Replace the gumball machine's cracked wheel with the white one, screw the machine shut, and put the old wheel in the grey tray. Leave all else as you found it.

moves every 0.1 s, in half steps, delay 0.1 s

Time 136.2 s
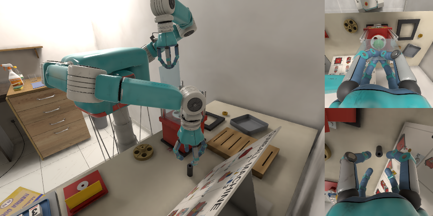C527 R516595346500600500518500402048t500469623i531500623m500530623r470500623e446525347 L504530407505600502510497599002t500508622i508500622m500493622r493500622e531491470

Li472493476m501530474r524492482
Li472493476m501530474r524492482
L500502502498500502500i472493476m501530474r524492482
L504510506496500504500i472493476m501530474r524492482
L507520508494500506500i472493476m501530474r524492482
L507528508496500506500i472493476m501530474r524492482
L504538506498500504500i472493476m501530474r524492482
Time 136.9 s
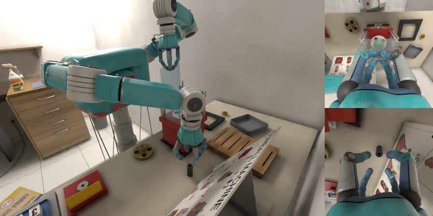C527 R516595346500600500518500402048t500469623i531500623m500530623r470500623e446525347 L505533407502600500510500599002t500508622i508500622m500493622r493500622e535494472

L500554502i472493476m501530474r524492482
L498564500i472493476m501530474r524492482e512526501
L498568500i472493476m501530474r524492482
L498560502i472493476m501530474r524492482
L498550502i472493476m501530474r524492482
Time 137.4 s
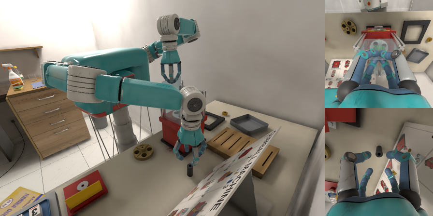C527 R516595346500600500518500402048t500469623i531500623m500530623r470500623e446525347 L506547407501600499510501599002t500508622i508500622m500493622r493500622e538500473

L498536502i472493476m501530474r524492482
L498526502i472493476m501530474r524492482
L498514502i472493476m501530474r524492482
L498504502i472493476m501530474r524492482
Li472493476m501530474r524492482
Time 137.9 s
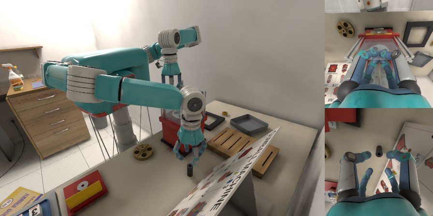C527 R516595346500600500518500402048t500469623i531500623m500530623r470500623e446525347 L506557408500600499510501599002t500508622i508500622m500493622r493500622e539505472

Li472493476m501530474r524492482
Li472493476m501530474r524492482
R498508500t500504500i496500500m500496500r504500500 Lt500493496i484498490m500517489r513498492
R500526500 Lt500499500i499500500m500501500r501500500
R500540500t500504500i496500500m500496500r504500500 Lt500502500i501500500m500499500r499500500
R498546500i499500500m500499500r501500500 Lt500503500i503500500m500497500r498500500
